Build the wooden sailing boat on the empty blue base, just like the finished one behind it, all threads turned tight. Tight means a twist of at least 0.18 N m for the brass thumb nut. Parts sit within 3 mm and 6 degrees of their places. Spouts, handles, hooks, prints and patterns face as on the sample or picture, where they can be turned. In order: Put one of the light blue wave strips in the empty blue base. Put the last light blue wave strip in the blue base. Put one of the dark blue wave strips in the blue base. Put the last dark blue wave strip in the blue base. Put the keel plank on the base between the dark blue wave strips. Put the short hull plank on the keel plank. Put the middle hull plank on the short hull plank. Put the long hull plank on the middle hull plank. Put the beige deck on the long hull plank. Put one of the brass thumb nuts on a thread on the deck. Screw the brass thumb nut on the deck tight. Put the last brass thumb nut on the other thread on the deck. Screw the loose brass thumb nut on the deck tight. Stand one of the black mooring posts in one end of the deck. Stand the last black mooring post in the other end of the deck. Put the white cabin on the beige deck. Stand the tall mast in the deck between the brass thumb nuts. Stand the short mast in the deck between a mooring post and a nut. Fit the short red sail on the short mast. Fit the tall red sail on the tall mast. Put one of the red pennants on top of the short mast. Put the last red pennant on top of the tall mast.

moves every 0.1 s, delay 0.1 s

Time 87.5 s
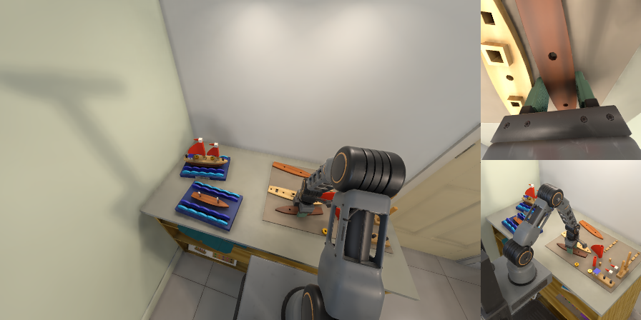C546 R574685346500600500497500400046e563563304

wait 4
R497486500500497500500
R491472501500492500500
R476471502500481500500
R461478503500470500500
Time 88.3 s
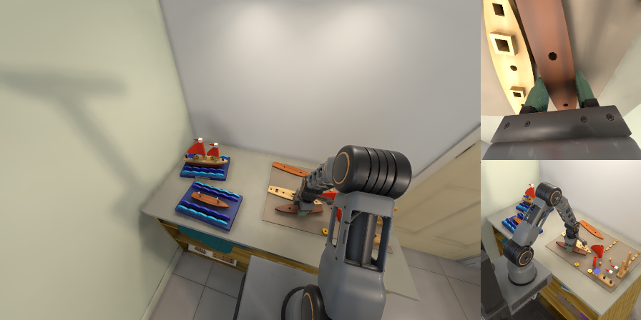C546 R571678346500600500506500400046e559557299

R452485504500464500500
R451488504500462501500
R451489505499461501500
R450489505500461500500
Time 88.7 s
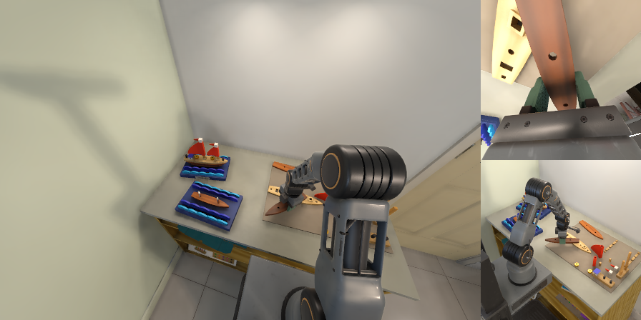C546 R550671348500600500557500418046e548554296

R449490504500462500500
R450490504500462501500
R450489505500462501500
R450489505500463500500
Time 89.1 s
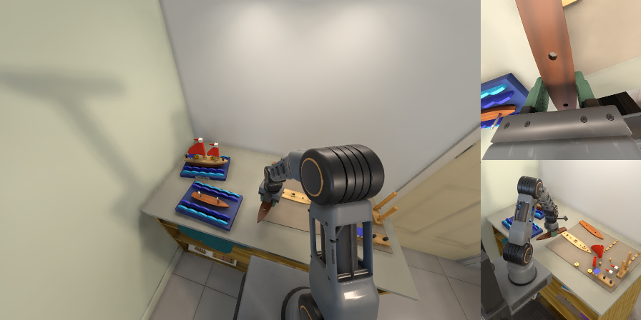C546 R528667349500600500593500463046e538554294

R450489505500463500500
R450490505500463501500
R450490504500464501500
R450490504500465500500
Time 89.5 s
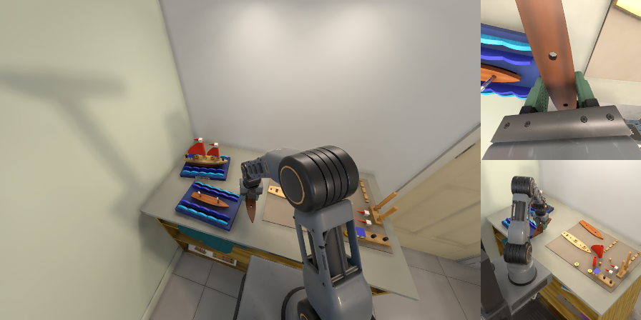C546 R506662351500600500598500518046e528555293

R450489504500466500500
R451490504500466501500
R451489505500466501500
R450490505500467500500
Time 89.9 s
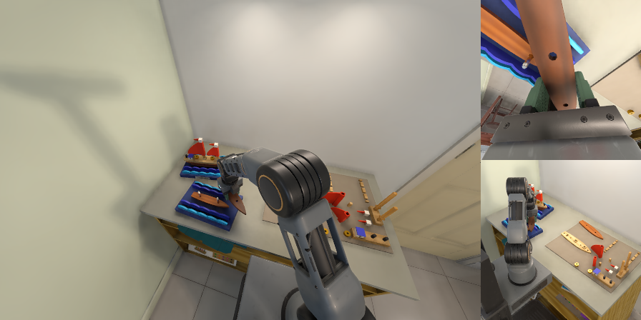C546 R484658353500600500576500565046e519560294

R450494504500468500500
R455499504500470501500
R470511503500480501500
R485521501500490500500
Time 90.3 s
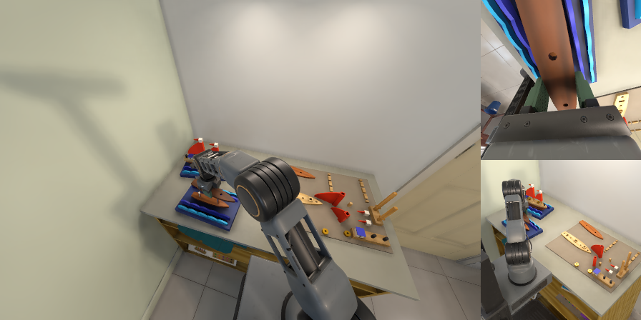C546 R464656355500600500539500592046e510568296

R495516500
hold
R501500500
hold
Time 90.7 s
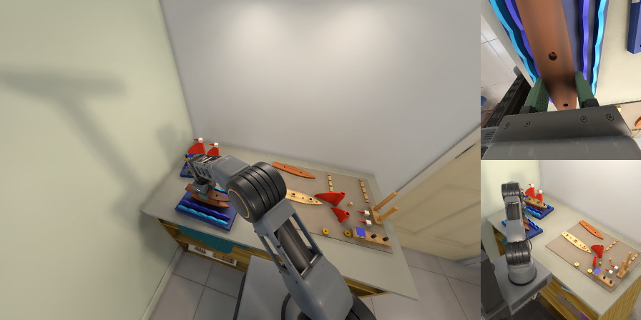C546 R461661355500600500534500594046e508570297

hold
hold
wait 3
R501503500
R501506500501500500500
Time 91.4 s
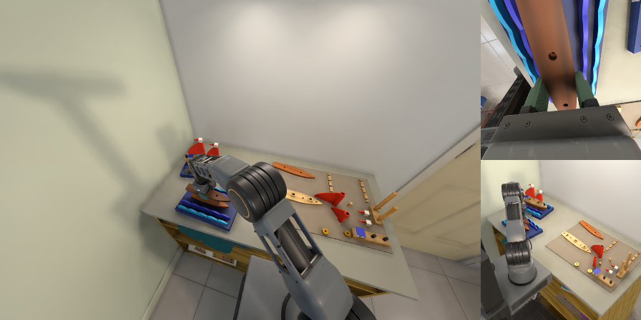C546 R462661355500600500534500594046e508571298

R501508500
R500507500
R500507500
R500507500
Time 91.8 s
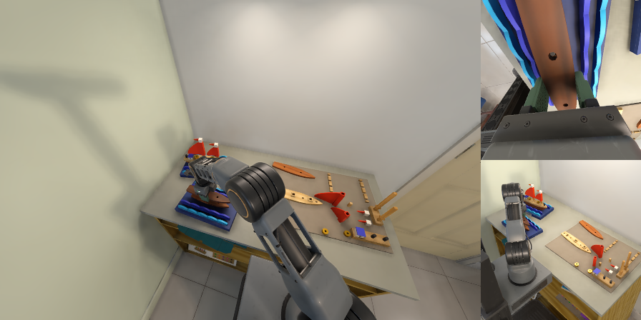C546 R462665355500600501535499594046e507572298

R500505500
hold
hold
hold
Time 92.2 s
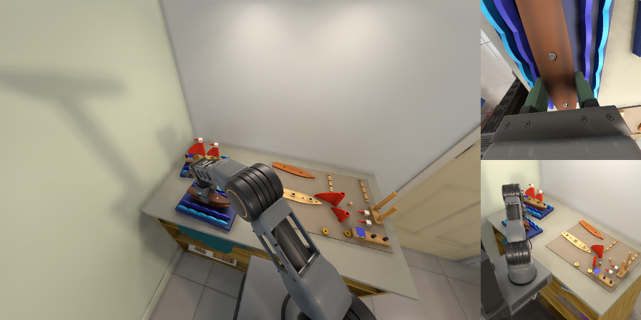C546 R462667355500600501534499594046e507573299

R500509500
R500519499
R500519500
R501513500
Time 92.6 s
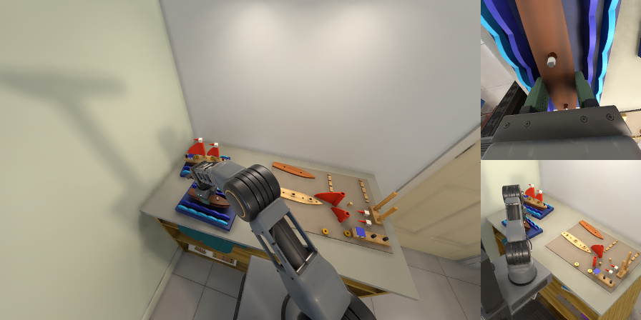C546 R462673355500600501534499594046e506576300

R501506500
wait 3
R500501500500500500511
hold
hold
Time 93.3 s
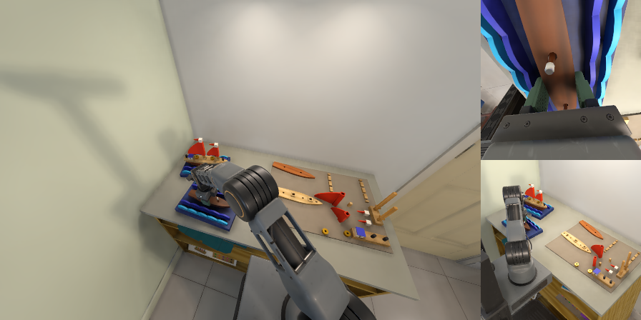C546 R462674355500600501534499594046e505577300

hold
hold
hold
hold
hold
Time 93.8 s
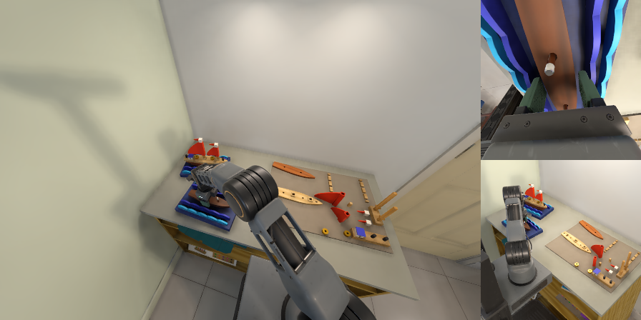C546 R462675355500600501534499594057e505577300

R502483500500500500505
R505467502
R517462508501501501500
R531468515
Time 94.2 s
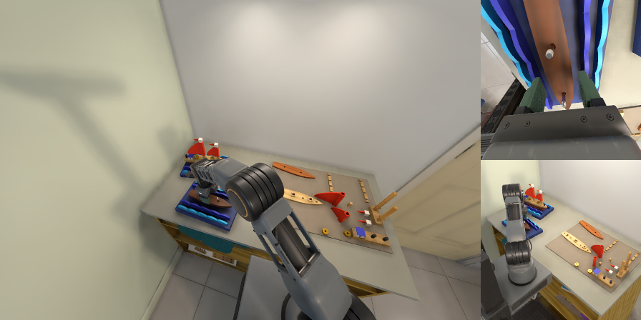C546 R465664357500600502535499594058e510570298

R543482520501502500500
R549495521501502500500
R550502522501502500500
R550504523501503500500
